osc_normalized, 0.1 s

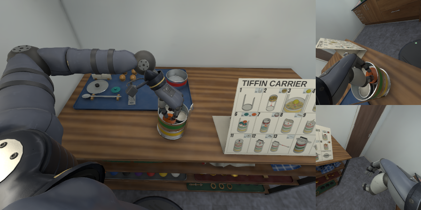R 208 -550 323, 35 -1 -94, 80 -52 30, 26, tips 15 26 124, 24 67 125, 6 67 125, -10 40 66, -21 39 59. L 411 154 121, 1 -1 -100, -3 100 -1, 3, tips 16 -34 125, 16 -58 126, 7 -45 63, -10 -43 56, -22 -42 51. Head 30 49. Camera 118 39 543, 57 33 -75, 50 -87 0

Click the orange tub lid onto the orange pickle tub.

[0.000, 0.000, 0.000, 0.000, 0.000, 0.000, 0.46, 0.000, 0.000, 0.000, 0.000, 0.000, 0.000, 0.000, 0.000, 0.000, 0.000, 0.000, 0.000, 0.000, 0.000, 0.000, 0.001, -0.003, -0.019, 0.000, 0.000, 0.000, 0.99, 0.000, 0.000, 0.000, 0.000, 0.000, 0.000, 0.000, 0.000, 0.000, 0.000, 0.000, 0.000, 0.000, 0.000, 0.000, 0.000, 0.000]
